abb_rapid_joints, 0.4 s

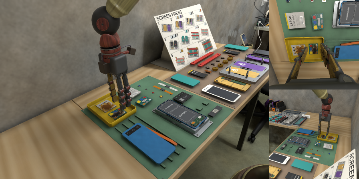R joints -15 57 21 54 1 48 -49, 754 206 59, -2 1 -100, -89 45 2, 51. Torso joints 340. Camera 479 691 437, 34 -78 -52, -93 -35 -9
MoveAbsJ [-15.5,57.4,21.5,53.6,1.1,47.8,-48.6], vmax, fine, tool0;
g_MoveTo 51.0;
Set_torso [339.9];

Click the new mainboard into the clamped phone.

MoveAbsJ [-11.8,47.6,28.6,65.4,-0.1,38.2,-55.9], vmax, fine, tool0;
g_MoveTo 54.1;
